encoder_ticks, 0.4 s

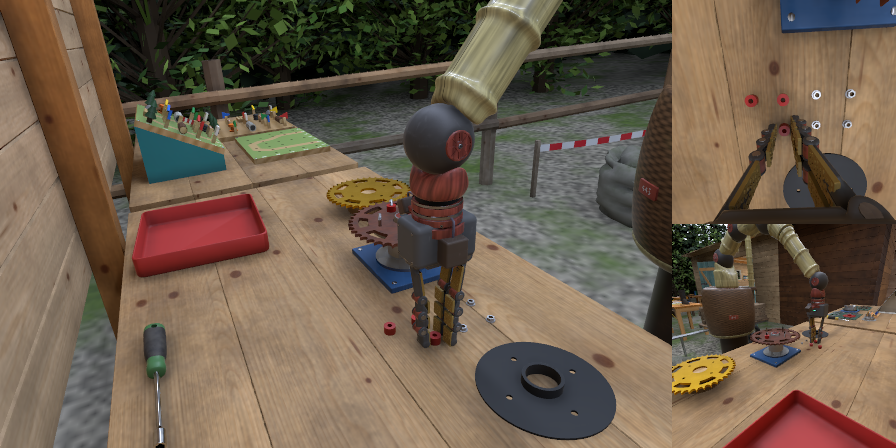R joints -29 53 29 59 0 39 -88, 651 350 22, 0 1 -100, -89 -45 -1, 22. Torso joints 393. Base. Camera 711 877 435, 12 -90 -41, -99 -9 -8
1714,2646,2375,2714,2052,2496,1050,22,393,0,0,2048

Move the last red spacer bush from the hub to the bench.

1714,2632,2375,2723,2052,2501,1050,28,393,0,0,2048
